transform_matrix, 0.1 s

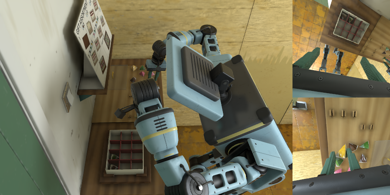R 365 -452 88, 21 4 -98, 96 17 22, 30. L 451 112 372, 3 -16 -99, 11 -98 16, 110. Camera 473 723 1150, -4 -69 -72, -100 7 -1
right matrix: -0.172 0.962 0.213 0.365 0.985 0.167 0.041 -0.452 0.004 0.217 -0.976 0.088; gripper: 0.030
left matrix: 0.993 0.111 0.034 0.451 0.115 -0.981 -0.159 0.112 0.016 0.162 -0.987 0.372; gripper: 0.110

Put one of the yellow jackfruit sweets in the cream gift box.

right matrix: -0.146 0.971 0.191 0.383 0.989 0.143 0.028 -0.408 0.000 0.193 -0.981 0.109; gripper: 0.025
left matrix: 0.993 0.112 0.034 0.451 0.116 -0.980 -0.159 0.112 0.015 0.162 -0.987 0.371
